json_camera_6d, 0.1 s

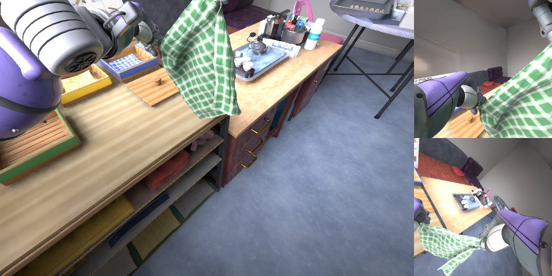R 18 -220 274, 27 63 73, 40 -76 51, 0, tips 16 46 124, 22 54 127, 5 44 124, -12 47 122. L -98 -204 400, 45 10 89, 25 94 -23, 0, tips 7 -58 120, 20 -40 121, 1 -60 131, -13 -47 121. Base. Head 0 50. Camera 436, 0 -64 -77
{"right": {"position": [0.018, -0.220, 0.274], "rotation": [-0.876, -0.155, 0.457, 0.402, -0.758, 0.513], "gripper": 0.000, "thumb": [0.016, 0.046, 0.124], "index": [0.022, 0.054, 0.127], "middle": [0.005, 0.044, 0.124], "ring": [-0.012, 0.047, 0.122]}, "left": {"position": [-0.098, -0.204, 0.400], "rotation": [0.858, -0.323, -0.401, 0.247, 0.941, -0.229], "gripper": 0.000, "thumb": [0.007, -0.058, 0.120], "index": [0.020, -0.040, 0.121], "middle": [0.001, -0.060, 0.131], "ring": [-0.013, -0.047, 0.121]}, "base": [0.000, 0.000, 0.000], "head": [0.002, 0.872]}

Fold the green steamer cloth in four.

{"right": {"position": [0.004, -0.206, 0.275], "rotation": [-0.905, -0.147, 0.400, 0.357, -0.774, 0.523], "gripper": 0.000, "thumb": [0.022, 0.085, 0.099], "index": [0.018, 0.024, 0.112], "middle": [0.006, 0.034, 0.117], "ring": [-0.012, 0.048, 0.122]}, "left": {"position": [-0.119, -0.216, 0.396], "rotation": [0.898, -0.212, -0.386, 0.114, 0.959, -0.261], "gripper": 0.000, "thumb": [0.020, -0.088, 0.100], "index": [0.018, -0.027, 0.113], "middle": [0.005, -0.034, 0.117], "ring": [-0.013, -0.047, 0.121]}, "base": [0.000, 0.000, 0.000], "head": [0.001, 0.872]}
